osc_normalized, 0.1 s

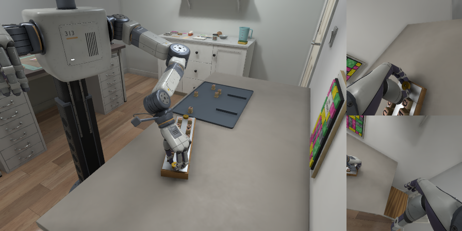R 469 -328 1261, 0 0 -100, 100 0 0, 96, tips 15 -12 123, 21 106 124, 4 106 125, -13 107 122, -28 104 102. L 646 3 911, 0 0 -100, -100 7 0, 18, tips 15 -31 124, 23 -64 125, 6 -65 125, -10 -43 56, -22 -42 51. Base. Camera 1028 -415 1434, -59 63 -50, 73 69 1

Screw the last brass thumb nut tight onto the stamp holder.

[0.000, 0.000, 0.000, 0.000, 0.000, 0.000, -1.00, 0.000, 0.000, 0.000, 0.000, 0.000, 0.000, 0.000, 0.000, 0.000, 0.000, 0.000, 0.000, 0.000, 0.000, 0.000, 0.000, 0.000, 0.000, 0.002, -0.001, -0.056, 0.93, 0.003, -0.018, -0.012, 0.002, 0.011, -0.008, -0.003, 0.009, -0.006, 0.000, 0.000, 0.000, 0.000, 0.000, 0.000, 0.000, 0.000, 0.000]
